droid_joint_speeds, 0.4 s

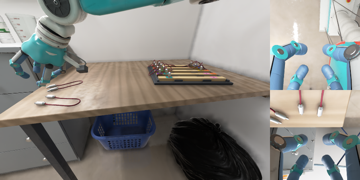R joints 94 14 -83 75 82 -38 -37, 496 184 105, 24 63 -74, -59 70 41, 34, tips 0 -23 123, 24 0 123, 0 24 123, -24 0 123. L joints 150 92 -111 134 -39 93 18, 232 280 309, -17 0 -99, 70 -71 -12, 34, tips 0 24 123, 24 0 123, 0 -24 123, -24 0 123. Torso joints 366. Base. Head -14 29. Camera 166 -22 203, 85 -22 -48, -25 -97 0

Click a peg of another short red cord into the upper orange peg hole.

[-0.24, -0.15, 0.01, -0.23, 0.02, 0.17, -0.04, 0.73, 0.000, 0.000, 0.000, 0.000, 0.000, 0.000, 0.000, 0.000, 0.000, 0.000, 0.000, 0.000, 0.00, 0.00, 0.00, 0.00, 0.00, 0.00, 0.00, 0.73, 0.000, 0.000, 0.000, 0.000, 0.000, 0.000, 0.000, 0.000, 0.000, 0.000, 0.000, 0.000, 0.001, 0.000, 0.000, 0.000, 0.00, 0.00]
